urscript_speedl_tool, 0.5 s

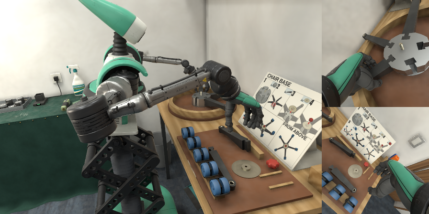R 212 373 632, -1 100 0, 91 1 42, 49, tips 15 15 124, 21 79 125, 4 79 125, -13 80 122, -28 81 109. L 223 581 1477, -1 100 0, -97 -1 24, 43, tips 14 -17 124, 20 -75 126, 3 -74 125, -13 -74 122, -28 -75 110. Base. Camera 637, -4 41 91, 100 9 0

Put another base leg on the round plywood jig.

speedl(in_tool([0.000, 0.000, 0.000, 0.00, 0.00, 0.00]), a=5) # right
rq_move(123) # right
set_thumb([0.000, 0.000, 0.000]) # right
set_index([0.000, 0.000, 0.000]) # right
set_middle([0.000, 0.000, 0.000]) # right
set_ring([0.000, 0.000, 0.000]) # right
set_little([0.000, 0.000, 0.000]) # right
speedl(in_tool([0.002, 0.000, -0.031, 0.00, 0.00, 0.00]), a=5) # left
rq_move(124) # left
set_thumb([0.002, -0.003, 0.000]) # left
set_index([0.002, -0.001, 0.000]) # left
set_middle([0.002, -0.001, 0.000]) # left
set_ring([-0.002, -0.004, 0.001]) # left
set_little([0.002, -0.001, 0.000]) # left
set_base([0.000, 0.000, 0.000])
